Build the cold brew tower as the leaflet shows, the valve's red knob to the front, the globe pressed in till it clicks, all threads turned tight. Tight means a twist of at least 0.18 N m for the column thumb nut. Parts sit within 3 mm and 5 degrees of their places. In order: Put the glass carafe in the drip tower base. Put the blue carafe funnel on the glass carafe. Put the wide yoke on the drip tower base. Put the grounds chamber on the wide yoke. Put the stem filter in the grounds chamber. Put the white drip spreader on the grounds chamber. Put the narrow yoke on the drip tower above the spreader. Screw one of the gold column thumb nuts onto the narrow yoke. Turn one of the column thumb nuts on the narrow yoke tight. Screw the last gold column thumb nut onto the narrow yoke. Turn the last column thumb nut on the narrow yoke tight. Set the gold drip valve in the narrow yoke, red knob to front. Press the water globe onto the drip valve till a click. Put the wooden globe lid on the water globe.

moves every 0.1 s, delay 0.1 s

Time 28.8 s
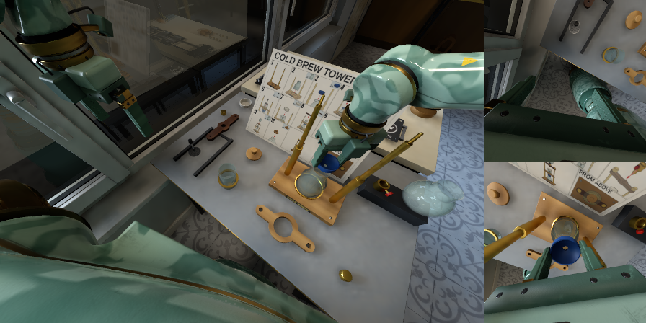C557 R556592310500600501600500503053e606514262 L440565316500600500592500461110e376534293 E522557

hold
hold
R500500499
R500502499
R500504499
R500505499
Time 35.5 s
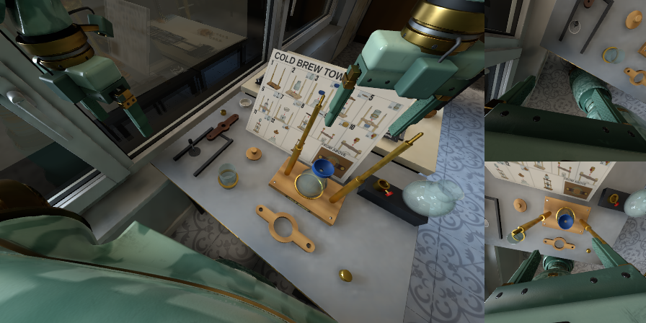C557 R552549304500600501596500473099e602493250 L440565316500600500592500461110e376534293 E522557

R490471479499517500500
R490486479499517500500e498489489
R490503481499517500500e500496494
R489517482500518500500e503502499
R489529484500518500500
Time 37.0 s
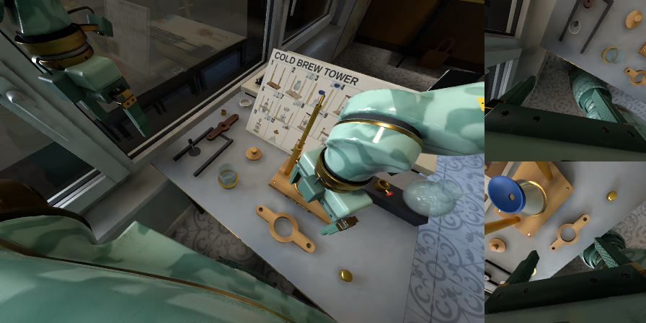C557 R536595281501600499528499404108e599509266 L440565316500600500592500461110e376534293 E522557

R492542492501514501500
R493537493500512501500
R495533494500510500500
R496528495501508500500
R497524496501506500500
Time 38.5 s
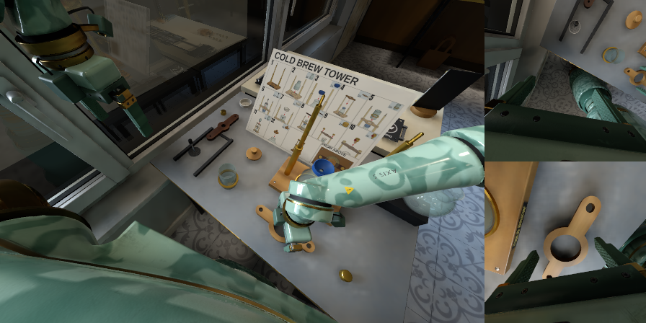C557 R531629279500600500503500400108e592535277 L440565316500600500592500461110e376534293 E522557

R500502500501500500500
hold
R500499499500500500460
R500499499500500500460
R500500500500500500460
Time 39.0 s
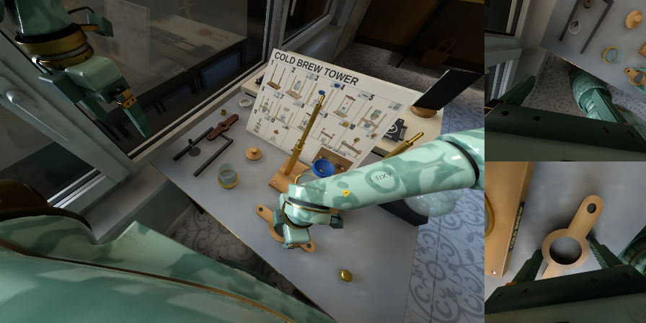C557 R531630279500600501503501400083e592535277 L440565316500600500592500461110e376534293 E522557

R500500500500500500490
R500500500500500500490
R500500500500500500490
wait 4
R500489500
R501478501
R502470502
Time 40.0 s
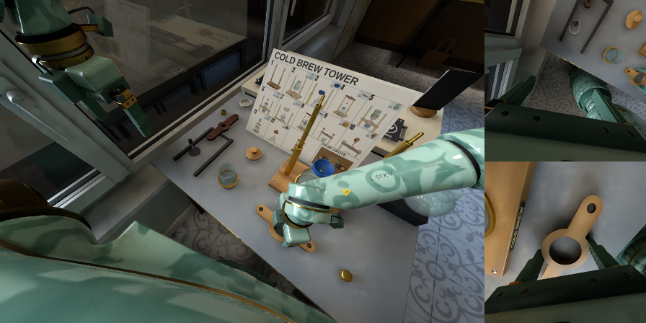C557 R531627279500600501503501400083e592532276 L440565316500600500592500461110e376534293 E522557

R502466504
R503460507500500499500
R505455509
R506451510500500499500
R506449511
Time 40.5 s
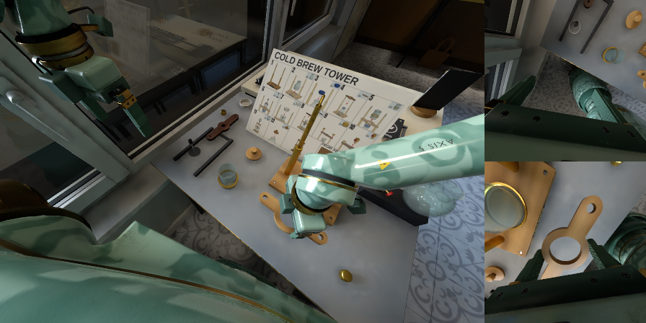C557 R533606283501600501503501400083e597516270 L440565316500600500592500461110e376534293 E522557

R506447512500500498500
R507447513
R508447513
R508447513499500499500
R509447514500500498500e497472481
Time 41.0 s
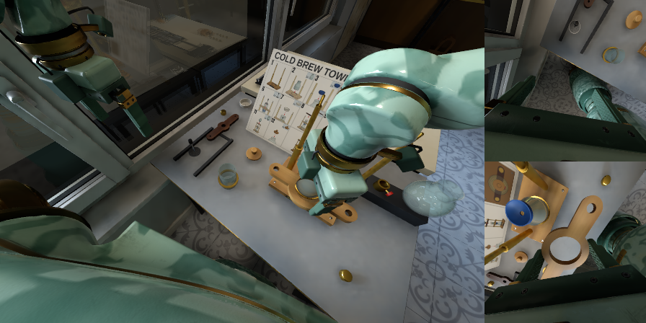C557 R537578289503600501503501400083e599500260 L440565316500600500592500461110e376534293 E522557

R510448515e496474481
R513451515500500499500
R516455516
R518463519
R519470519500500500500
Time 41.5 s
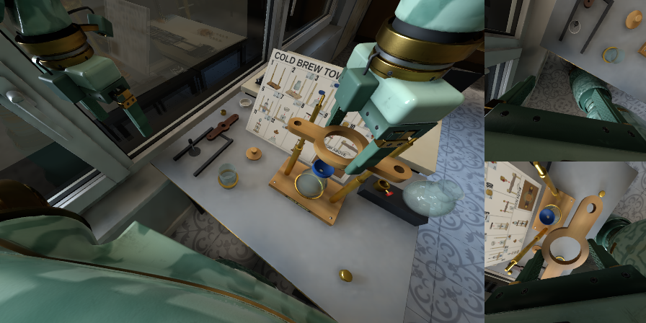C557 R544552297504600501503501400083e598490251 L440565316500600500592500461110e376534293 E522557

R519478520500500501500
R518484520500500501500
R517491519500500501500
R515497517500500502500
R511506511
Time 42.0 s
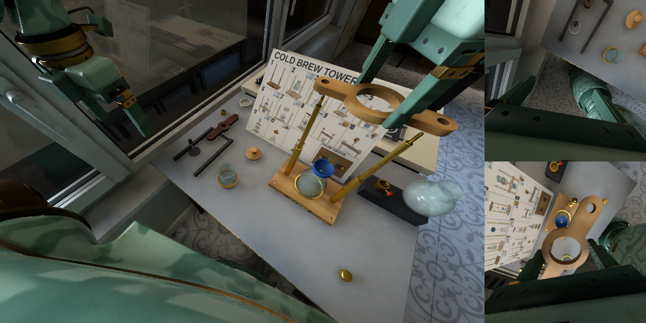C557 R553542307502600500504500400083e598490251 L440565316500600500592500461110e376534293 E522557

R506512506
R502509502501500500500
hold
hold
hold
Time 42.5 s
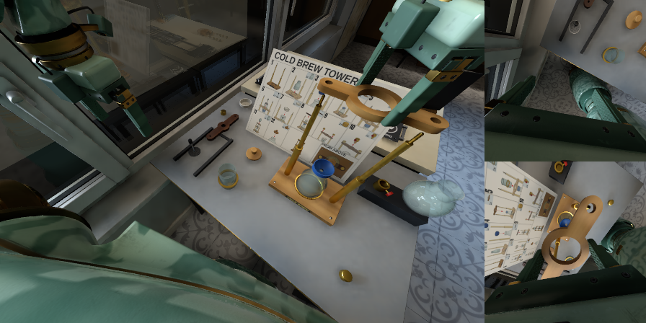C557 R556546310500600501503501400083e600492252 L440565316500600500592500461110e376534293 E522557

R500500499
R500502498500499500500
R500504497
R500504498
R500504499
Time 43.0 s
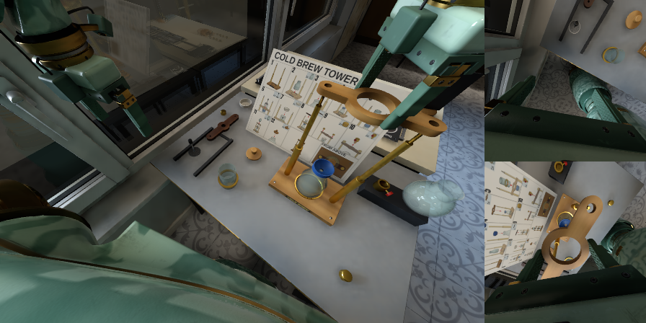C557 R556548309500600501504501400083e600492252 L440565316500600500592500461110e376534293 E522557

R500504499
R500505499
R500505499
R500505499
R500504499
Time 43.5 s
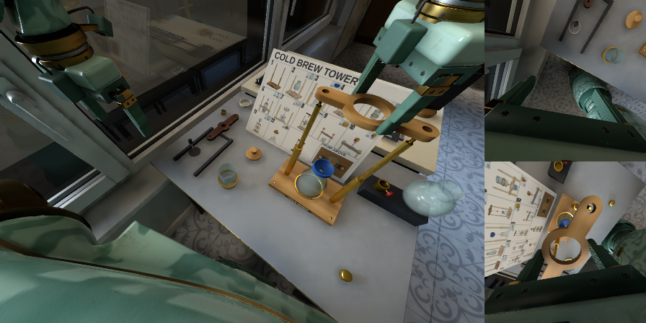C557 R556550309500600501504501400083e601494252 L440565316500600500592500461110e376534293 E522557

R500504500
R500505500
R499505500
R500504499
R500504499
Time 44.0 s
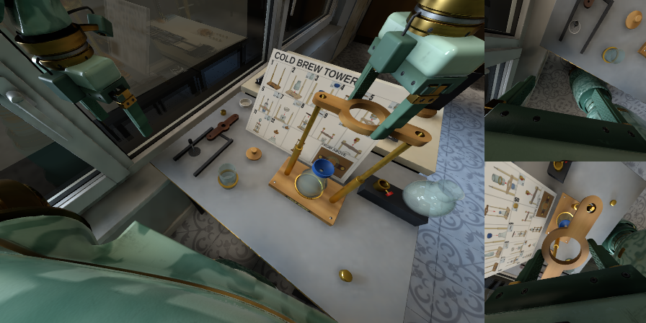C557 R556553309500600501504501400083e602495253 L440565316500600500592500461110e376534293 E522557

R500505499
R500505499
R500504500
R500503500
hold
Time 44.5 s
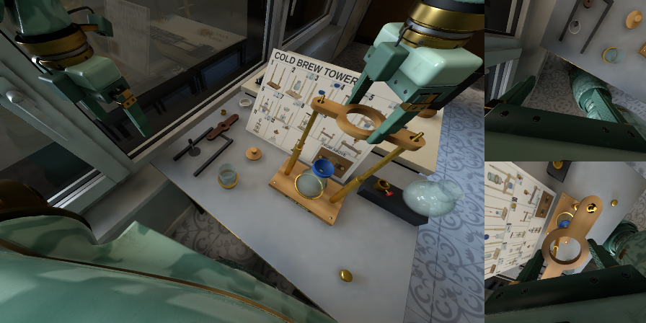C557 R556556309500600501504501400083e602496253 L440565316500600500592500461110e376534293 E522557

hold
hold
R500509499
R500520499
R500528499
R499532500e503512507
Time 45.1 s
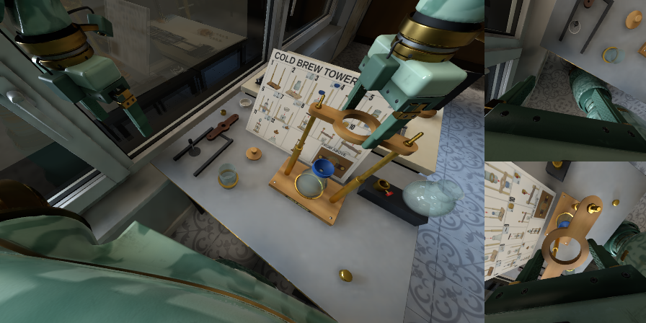C557 R556562309500600501504501400083e604500255 L440565316500600500592500461110e376534293 E522557

R499533500
R500532499
R500532499
R500531499
R499525499
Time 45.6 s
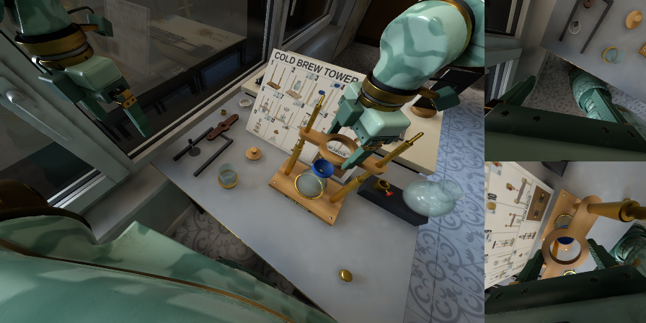C557 R556580309500600501504501400083e605508259 L440565316500600500592500461110e376534293 E522557

R499518499
R500513500
R500509499
R500504499
hold
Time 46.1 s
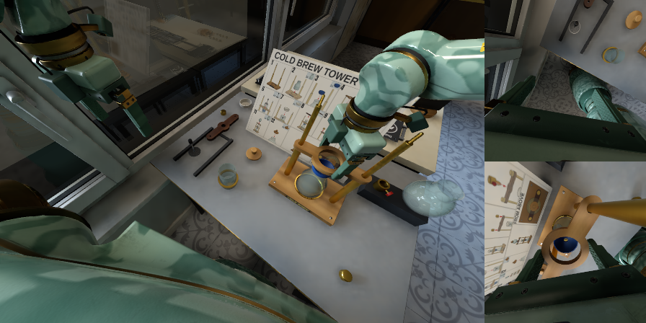C557 R556588309500600501504501400083e606512261 L440565316500600500592500461110e376534293 E522557

hold
R500500500500500500515
hold
hold
hold
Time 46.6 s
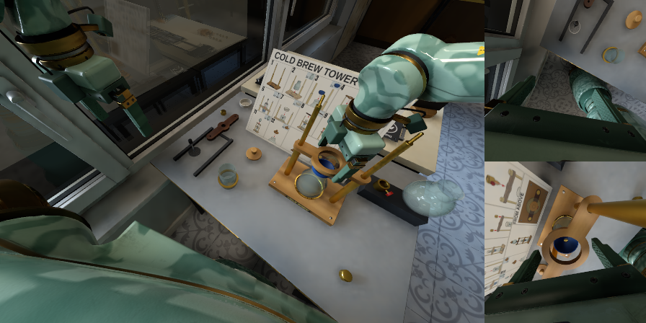C557 R556588310500600501504501400098e606512261 L440565316500600500592500461110e376534293 E522557

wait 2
R500489499 L508505502
R500478499 L516510504500499500500
R502471497500501501500 L522513505500498500500
R505468494499502502500 L526515506501498500495
R510465488499504503500 L530517508501498500500
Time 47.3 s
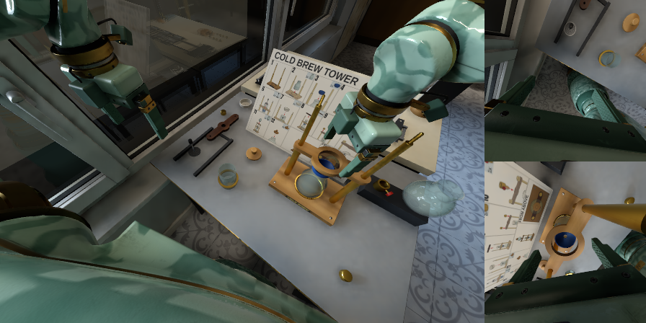C557 R557577308499600501503501400098e607506257 L449571318499600500593501463105e381529300 E522557

R515464483500506505500 L534520509501497499496
R521463479500509506500 L538523509501497499500
R526465476500511506500 L541524510501497499495
R534473476500512505500 L542526510501496499500
R542482476500514504500e521502456 L541527509501496499494
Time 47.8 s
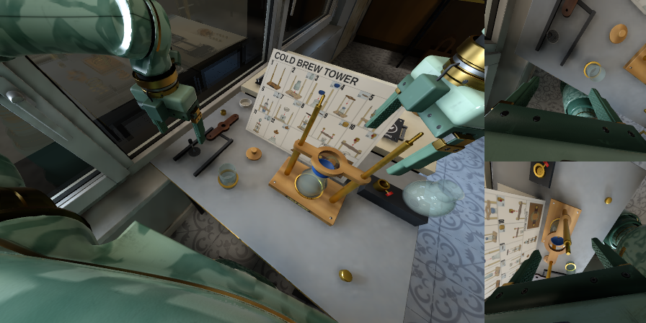C557 R569559297489599503486501401098e618503237 L469583323499600500595501468096e397525316 E522557

R547493478499515502500 L539526506501496499500
R549501480499516500500 L535524502501495499492
R550507483499516499500 L527522497501494499500
R551509484499516499500 L519520491500493499500
R552509483498516498500e512521471 L513516484500491499500
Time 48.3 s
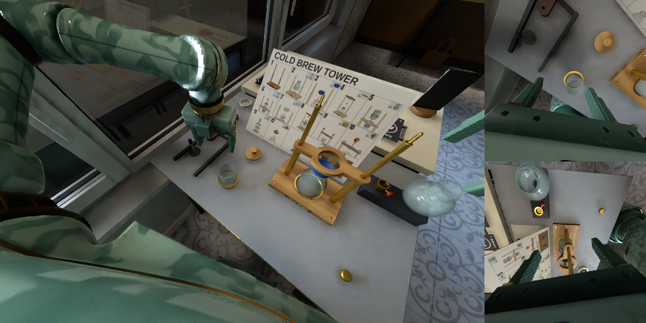C557 R595559287488599506458500409098e627510216 L485596323499600501597501478082e414527327 E522557

R552507483498516496500e510522475 L510513480500489499500
R549506485497516495500 L509511482500490499500
R545505486497514495500e504513486 L509510487500493500497
R540504488497512496500e503510488 L506512493500496500497
R536504489497511496500e502507492 L502513496
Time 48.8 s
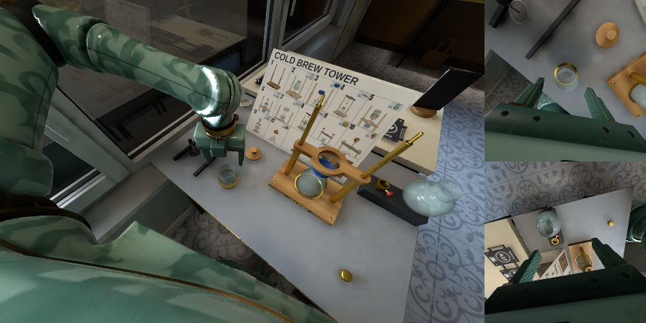C557 R620562279495600504436500423098e630518206 L490603315499600500600501493079e422529329 E522557

R531502490497510496500e502507496 L500509499
R527502491497509497500e502508499
R523502493497507497500
R518502495498505497500
R510500497499503498500
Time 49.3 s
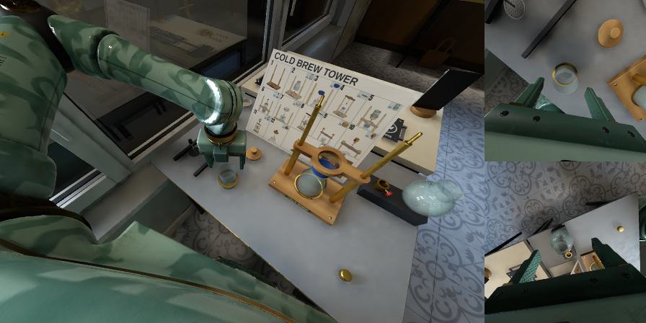C557 R634564276500600500425500434098e631521204 L490605315500600500600500493079e422531330 E522557

L499499499
hold
hold
L500508499499500500500
L501516498
L500519498
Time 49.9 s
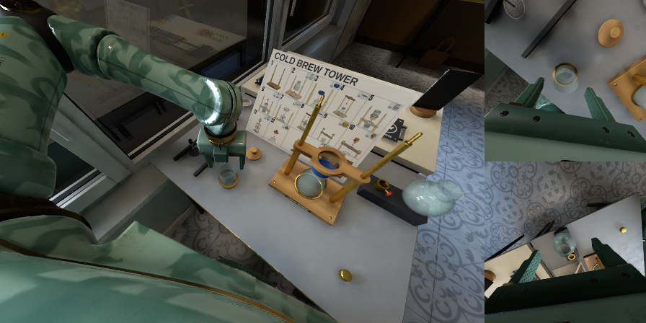C557 R635564275500600500425500434098e631521204 L490608315500600500600500493079e423533330 E522557

L500518499
L500517499
L499514499
L499508500
hold
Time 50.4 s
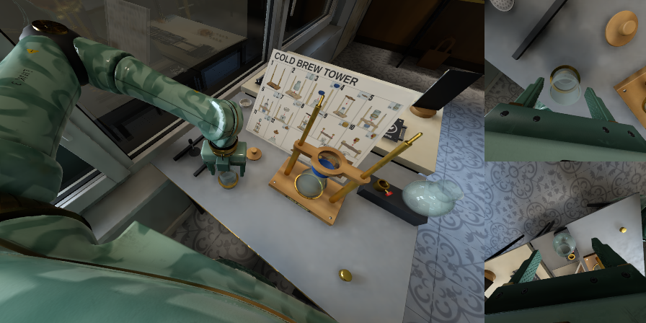C557 R635564275500600500425500434098e631521204 L490617314500600499600500493079e424538331 E522557

hold
L500499499500500499460
L500499499500500499460
L500499499500500500460
L500499500500500500490
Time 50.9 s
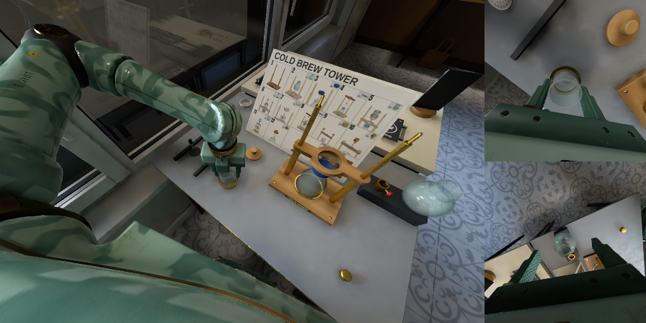C557 R635564275500600500425500434098e631521204 L490617314501600499600499493055e423538331 E522557

L500499500500500500490
L500499500500500500490
hold
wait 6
L499498499
hold
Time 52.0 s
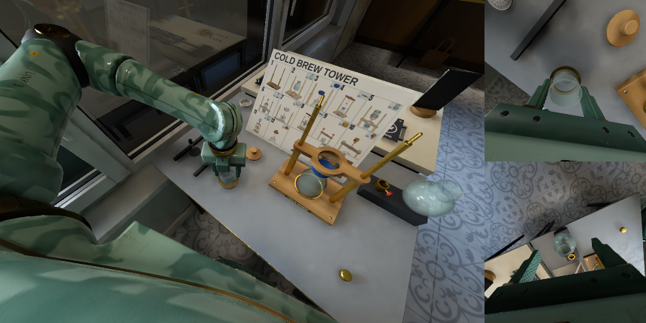C557 R635564275500600500425500434098e631521204 L490617314500600499600500493055e423538331 E522557

L500499499
hold
L500497499
L501488499
L503479498
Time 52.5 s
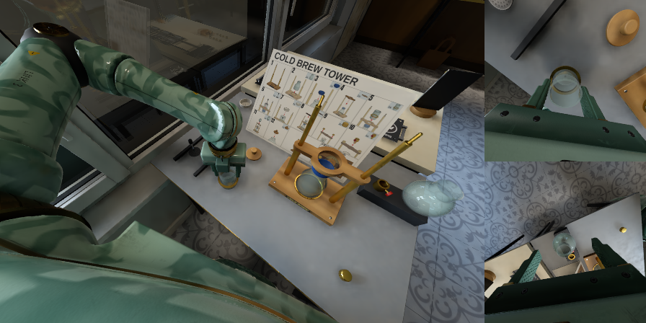C557 R635564275500600500425500434098e631521204 L490615314500600499600500493055e423537331 E522557

L510473496
L517471493
L525470490
L530469488
L535467486501499500500
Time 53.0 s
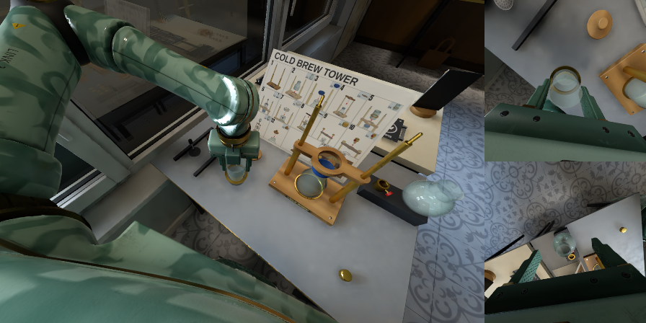C557 R635564275500600500425500434098e631521204 L500600310500600499600500493055e434526332 E522557

L538465485
L539463485500499499500
L538461486
L535459487500498499500
L534458489500497500500
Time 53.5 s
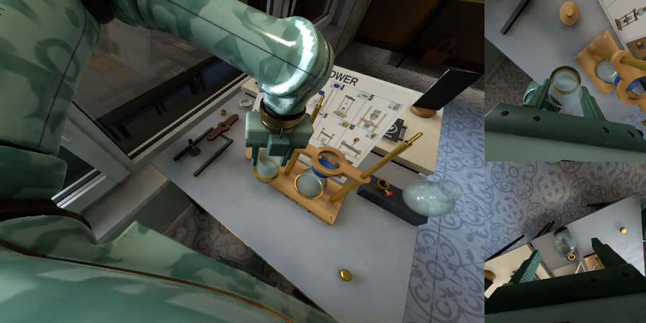C557 R635564275500600500425500434098e631521204 L520580303500600500600500495055e454510327 E522557

L537461493500496500500
L540467498500497499500
L540477504499497499500
L539485509
L536492512500499499500
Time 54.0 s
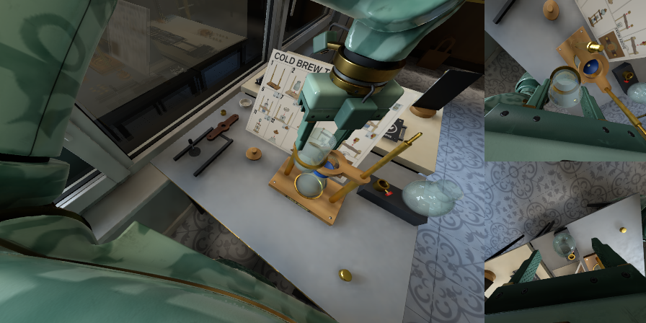C557 R635564275500600500425500434098e631521204 L541565303500600499600500501055e471503319 E522557

L532498512500499499500
L526503510
L522507509501499499500
L515511507
L509513505
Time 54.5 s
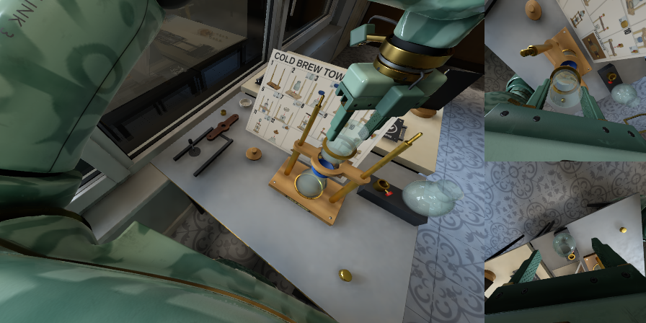C557 R635564275500600500425500434098e631521204 L555567308500600499600500503055e483507315 E522557

L503509502500500500500
hold
L499500500
hold
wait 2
L499500499
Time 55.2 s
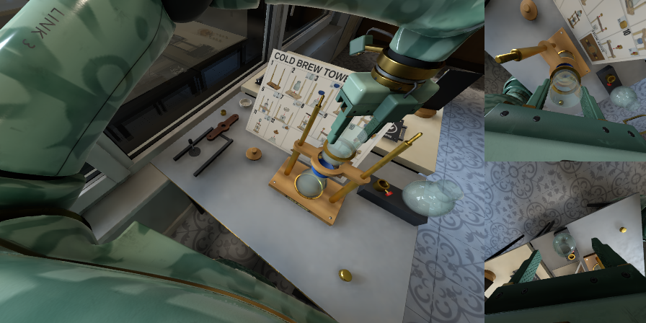C557 R635564275500600500425500434098e631521204 L556570308500600499600500503055e484509315 E522557

L499502499
L499504500
L499505500
L499505500
L500504500
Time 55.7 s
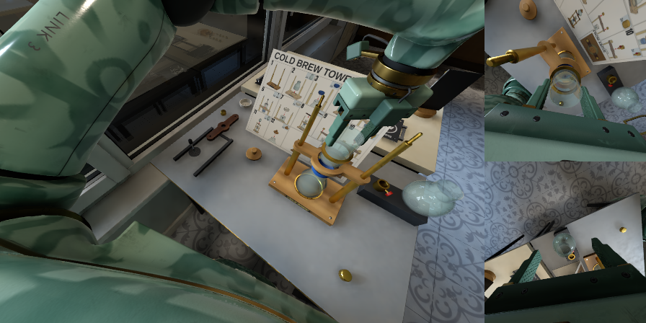C557 R635564275500600500425500434098e631521204 L556572308500600498600500503055e484511316 E522557

L500504499
L500505499
L499505499
L499505500
L499504500
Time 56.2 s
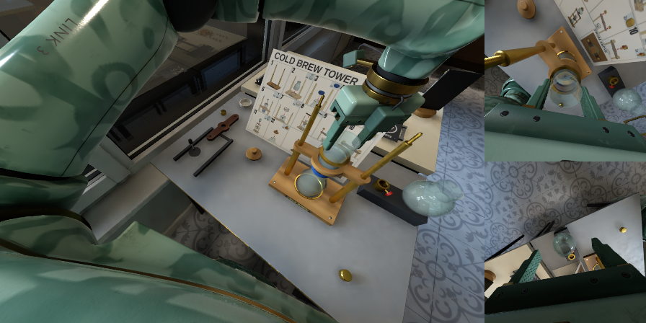C557 R635564275500600500425500434098e631521204 L556575308500600498600500503055e484512316 E522557

L500504499
L500505499
L500505499
L499505500
L499505500
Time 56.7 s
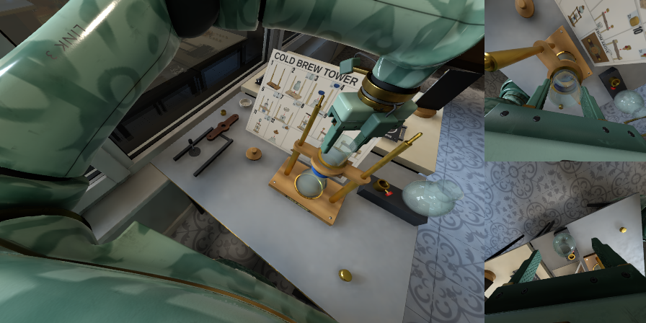C557 R635564275500600500425500434098e631521204 L556578308500600498600500503055e484514317 E522557

L499504499
L500504499
L500503499
L499499499
hold
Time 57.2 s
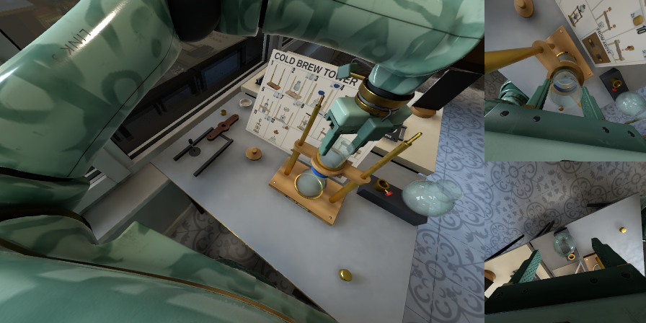C557 R635564275500600500425500434098e631521204 L556580308500600499600500503055e485515317 E522557

L500499500
hold
hold
hold
L500499500500500500515
hold
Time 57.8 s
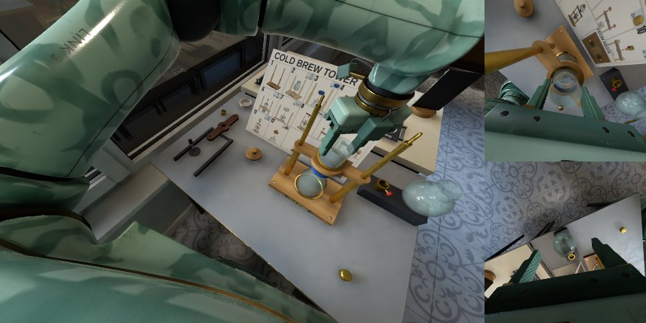C557 R635564275500600500425500434098e631521204 L556580308500600499600500503067e485515317 E522557

hold
L499500499
hold
hold
hold
L500488499
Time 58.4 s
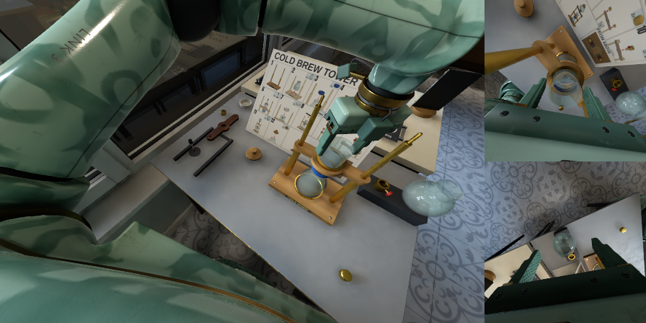C557 R635564275500600500425500434098e631521204 L556580308500600498600500503070e485515317 E522557

L499478499
L493473499501501500500
L484473498501503500500
L473477496501507500500
L463483496501510500500
